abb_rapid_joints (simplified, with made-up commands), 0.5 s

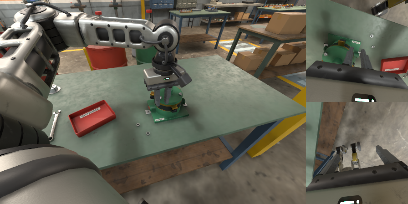R joints 118 58 -95 122 -67 98 -115, 341 -215 1067, 0 0 -100, 0 -100 0, 110. L joints 106 52 -100 116 -81 88 -65, 389 198 980, 0 0 -100, -78 62 0, 22. Torso joints 393. Base. Head 34 43. Camera 109 46 1272, 61 41 -68, 56 -83 0
T_ROB_R: MoveAbsJ [118.0,58.1,-94.8,122.0,-67.3,98.2,-115.0], v10, fine, tool0;
T_ROB_R: g_MoveTo 110.0;
T_ROB_L: MoveAbsJ [105.5,52.5,-100.1,116.4,-80.5,87.8,-65.4], v10, fine, tool0;
T_ROB_L: g_MoveTo 22.3;
Set_torso [393.1];
Set_base [0.0,0.0,0.0];
Set_head [34.1,43.0];

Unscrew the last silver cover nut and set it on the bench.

T_ROB_L: MoveAbsJ [102.7,38.3,-97.0,91.0,-80.2,90.9,-128.8], v300, fine, tool0;
